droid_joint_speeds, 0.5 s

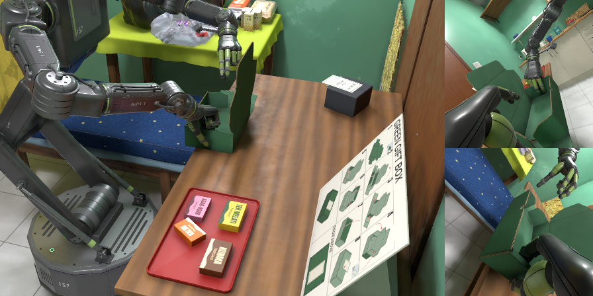R joints 74 47 -95 96 87 -32 -46, 520 -122 832, 36 0 -93, 10 99 3, 10, tips 13 29 124, 24 52 125, 7 54 126, -10 43 56, -22 42 51. L joints 43 53 -50 95 123 -46 -66, 493 139 913, 16 -50 -85, -26 81 -53, 96, tips 15 12 123, 24 -106 124, 6 -107 126, -10 -40 67, -21 -39 60. Torso joints 407. Base. Camera 872 -1246 1615, -22 79 -57, 96 28 2

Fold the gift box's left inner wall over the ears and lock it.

[0.12, 0.04, 0.06, 0.03, 0.24, -0.19, 0.00, 0.65, 0.003, -0.012, 0.000, -0.001, 0.033, 0.000, -0.001, 0.033, -0.002, 0.001, -0.006, 0.020, 0.000, -0.004, 0.014, 0.00, 0.00, 0.00, 0.00, 0.00, 0.00, 0.00, 0.00, 0.000, 0.000, 0.000, 0.000, 0.000, 0.000, 0.000, 0.000, 0.000, 0.000, 0.000, 0.000, 0.000, 0.000, 0.000, 0.000, 0.000, 0.000, 0.000]
